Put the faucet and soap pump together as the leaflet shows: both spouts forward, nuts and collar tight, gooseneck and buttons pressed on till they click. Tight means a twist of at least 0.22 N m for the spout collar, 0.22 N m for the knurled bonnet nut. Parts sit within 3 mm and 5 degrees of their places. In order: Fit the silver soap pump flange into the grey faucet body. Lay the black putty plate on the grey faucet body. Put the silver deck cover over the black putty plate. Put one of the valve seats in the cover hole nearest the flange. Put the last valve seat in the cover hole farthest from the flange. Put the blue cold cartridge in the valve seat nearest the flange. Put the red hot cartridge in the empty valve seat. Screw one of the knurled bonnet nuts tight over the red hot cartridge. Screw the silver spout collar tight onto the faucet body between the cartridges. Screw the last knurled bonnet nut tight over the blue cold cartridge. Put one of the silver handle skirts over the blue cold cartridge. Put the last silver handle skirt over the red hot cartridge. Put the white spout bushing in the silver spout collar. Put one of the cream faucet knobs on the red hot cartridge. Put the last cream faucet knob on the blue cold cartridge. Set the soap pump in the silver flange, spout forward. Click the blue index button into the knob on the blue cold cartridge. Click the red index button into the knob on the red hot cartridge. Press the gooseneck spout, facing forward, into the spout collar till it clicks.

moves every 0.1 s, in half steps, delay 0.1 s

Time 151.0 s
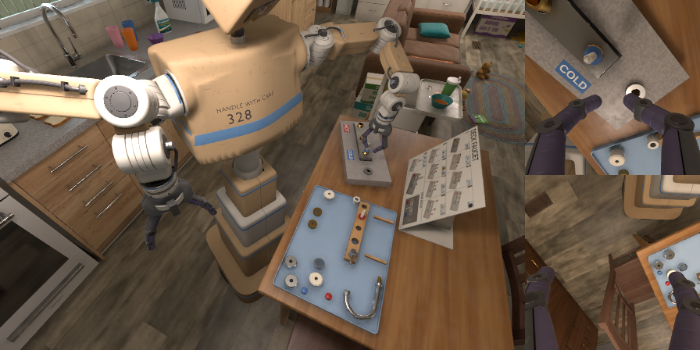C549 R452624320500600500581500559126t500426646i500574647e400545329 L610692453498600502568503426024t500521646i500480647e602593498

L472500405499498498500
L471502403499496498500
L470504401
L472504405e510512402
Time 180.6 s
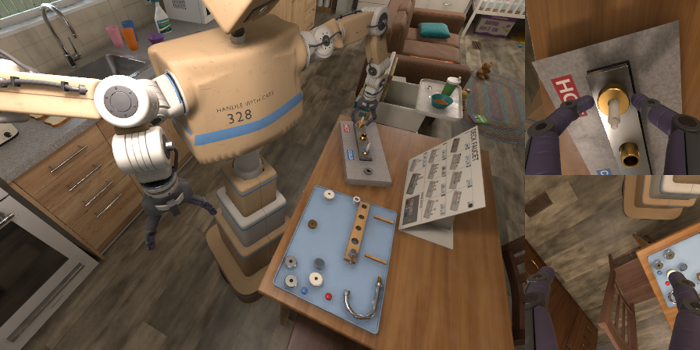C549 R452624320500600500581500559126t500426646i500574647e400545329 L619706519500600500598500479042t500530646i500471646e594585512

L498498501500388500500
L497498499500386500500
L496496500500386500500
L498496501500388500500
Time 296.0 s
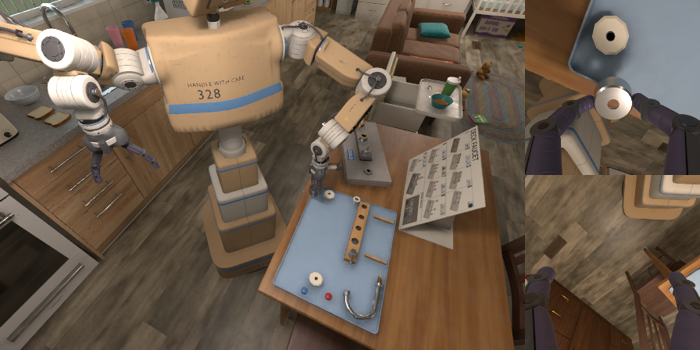C549 R405624361500600500594500535126t500426646i500574647e356545385 L550707414501600499509499400038t500529645i500474646e585608443

L597474591502490499500
L592476593502490499500
L586476596500490500500
L585476603500490500500
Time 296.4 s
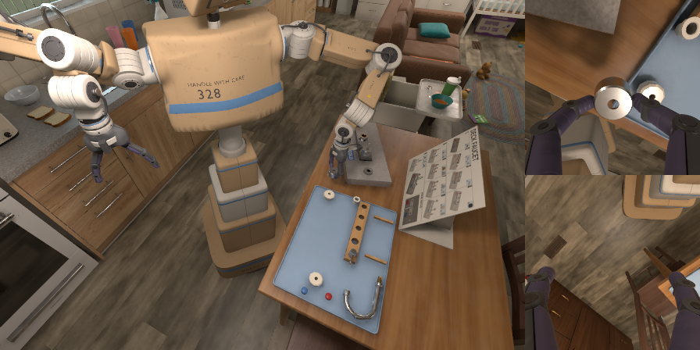C549 R405624361500600500594500535126t500426646i500574647e356545385 L571702434500600500518500402038t500529645i500474646e597601470

L583476607502490499500
L578476611502490499500
L572476612500490500500
L567476612500490500500e463474602
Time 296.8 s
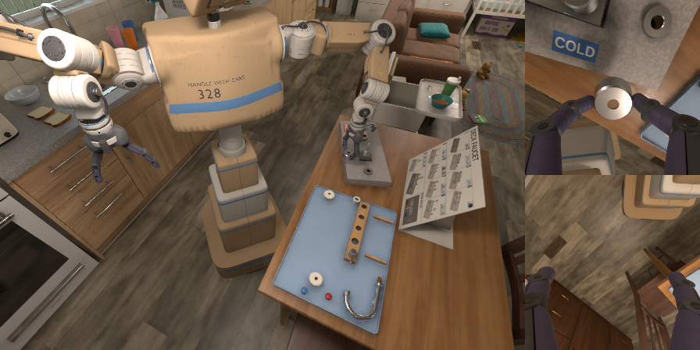C549 R405624362500600500594500535126t500426646i500574647e357545385 L589697457500600500525500403038t500529645i500474646e596593499

Re502504499 L564476614502490499500e458480592
L559478618502490499500e456480583
L551480620500490500500
L548480623500490500500
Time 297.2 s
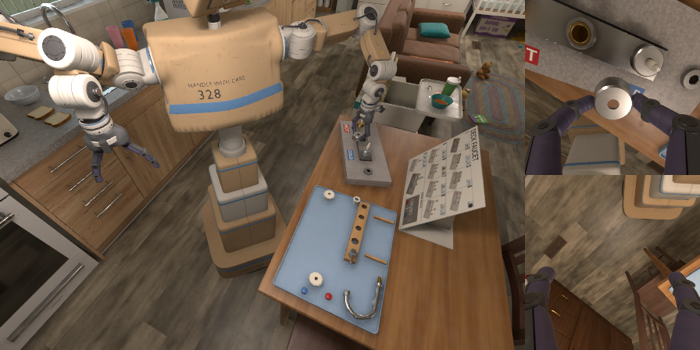C549 R405624362500600500594500535126t500426646i500574647e357546385 L604692482500600500532500405038t500529645i500474646e587587520

L542480624501490497500
L534484617501490497500e468486535
L524492595502492499500e481494520
L515498568502494499500e491500509
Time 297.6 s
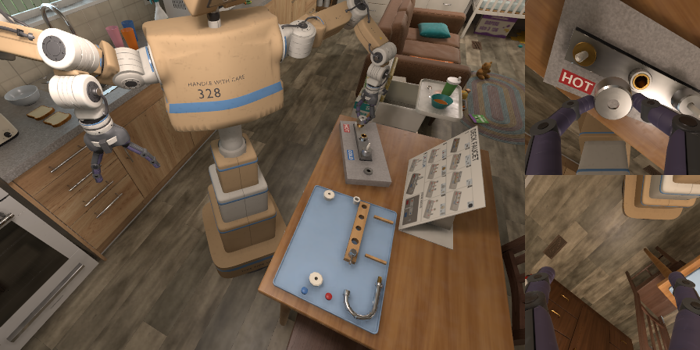C549 R405624362500600500594500535126t500426646i500574647e357545384 L614689508500600499539500408038t500529645i500474646e578583530

L508500534
hold
L496496502
hold
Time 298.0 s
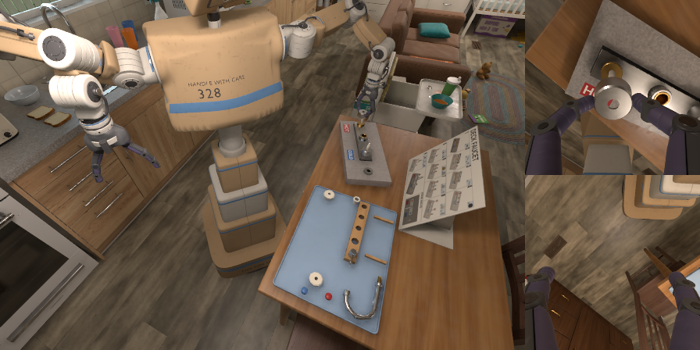C549 R405624362500600500594500535126t500426646i500574647e357546384 L616689518500600500542500409038t500529645i500474646e577583531

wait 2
L496498500
hold
L496496500
hold
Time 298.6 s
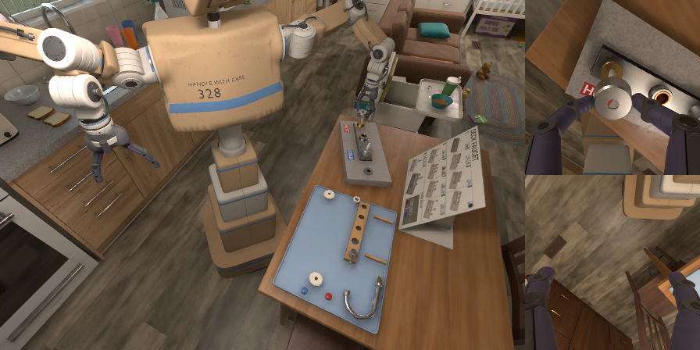C549 R405624362500600500594500535126t500426646i500574647e357546384 L616689517500600500542500409038t500529645i500474646e577583532

hold
L511502510
L521508516
L516516510
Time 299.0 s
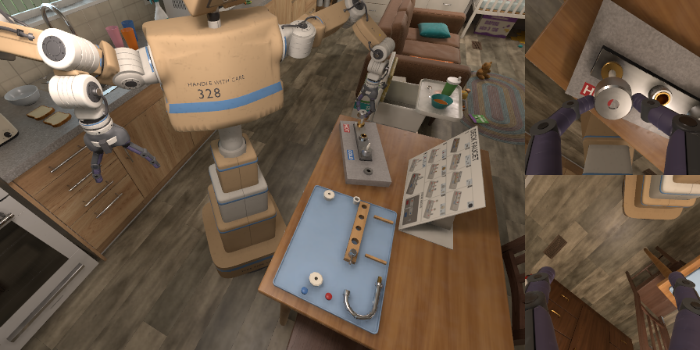C549 R405624362500600500594500535126t500426646i500574647e357545384 L617690518500600500542500409038t500529645i500474646e578583531

L504526505
L497528499
L496526502
L498516501
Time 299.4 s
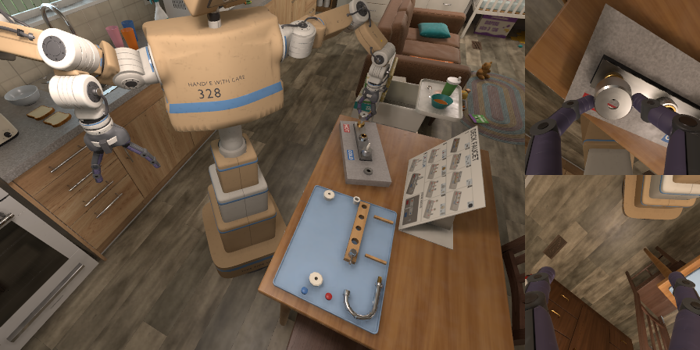C549 R405624362500600500594500535126t500426646i500574647e357546384 L619695519500600500542500409038t500529645i500474646e580586528

hold
hold
hold
hold
L498500501
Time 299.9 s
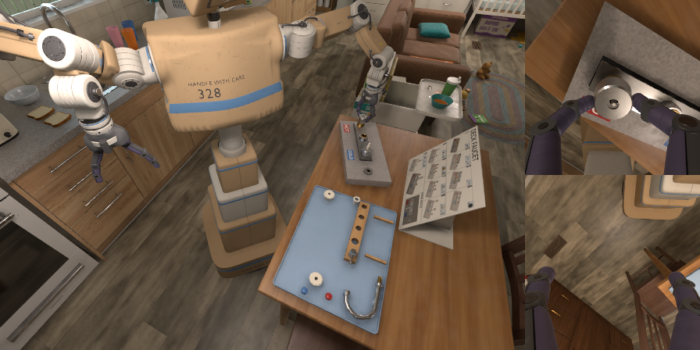C549 R405624362500600500594500535126t500426646i500574647e357546384 L619698519500600500542500409038t500529645i500474646e581587527

L497502499
L497504499
L496506502
L496506502
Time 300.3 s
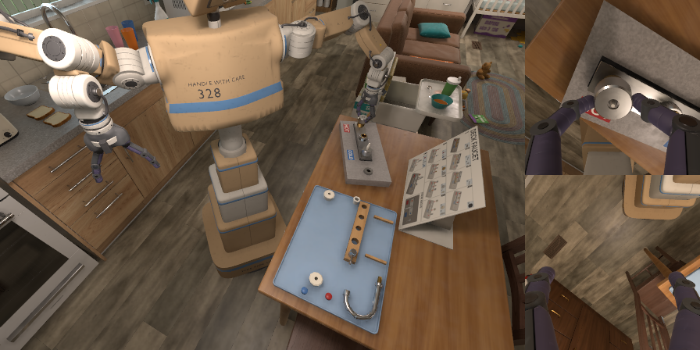C549 R405624362500600500594500535126t500426646i500574647e357546384 L619699519500600500542500409038t500529645i500474646e582588527

L496506502
L498508501
L498508501
L498506501
